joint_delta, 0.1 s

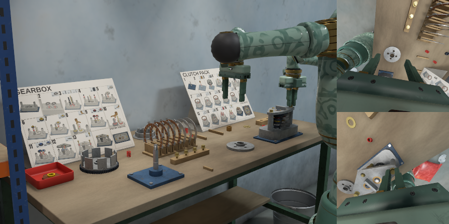R joints 69 39 -77 123 110 -119 -36, 367 -135 141, -1 1 -100, -40 -92 -1, 12. L joints 86 64 -81 127 123 -113 9, 376 268 218, 1 0 -100, 100 -2 1, 67. Torso joints 358. Base. Camera -477 1364 466, 72 -65 -22, -67 -74 0

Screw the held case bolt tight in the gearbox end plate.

R534505462495494539768488 L500499500499500500500500 B500500500
